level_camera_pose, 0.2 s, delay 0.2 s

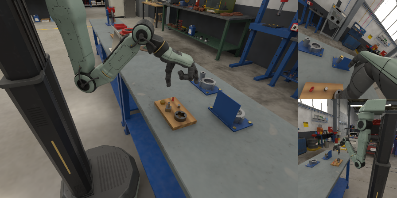R 149 338 581, 19 98 -1, 98 -19 -9, 67, tips 19 -2 149, 19 114 150, 8 53 90, -14 48 80. Base. Camera 518, 1 60 80, 100 -1 0
R537584395519598499598481491067t500500500i500500500m500500500r500500500 B500500500

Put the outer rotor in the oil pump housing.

R536596380501600500598499483067i500499500
